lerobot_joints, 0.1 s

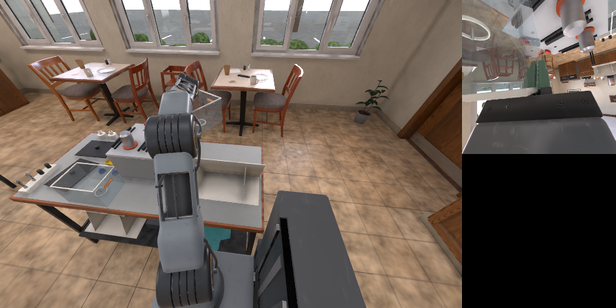R joints 76 32 67 28 57 -53, 278 -579 1135, 49 -31 -82, 55 83 1, 3. Torso joints 495. Base. Head -83 43. Camera -50 84 1529, 9 -73 -68, -99 -12 0
{"j1.pos": 76.3, "j2.pos": 32.0, "j3.pos": 67.1, "j4.pos": 28.3, "j5.pos": 57.1, "j6.pos": -53.1, "grip.pos": 3, "t1.pos": 495.4, "forward.pos": 0.0, "left.pos": 0.0, "turn_left.pos": 0.0, "pan.pos": -83.1, "tilt.pos": 43.0}

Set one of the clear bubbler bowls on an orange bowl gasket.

{"j1.pos": 72.1, "j2.pos": 30.6, "j3.pos": 64.9, "j4.pos": 31.3, "j5.pos": 63.8, "j6.pos": -61.5, "grip.pos": 0, "t1.pos": 495.5, "forward.pos": 0.0, "left.pos": 0.0, "turn_left.pos": 0.0, "pan.pos": -83.1, "tilt.pos": 43.0}
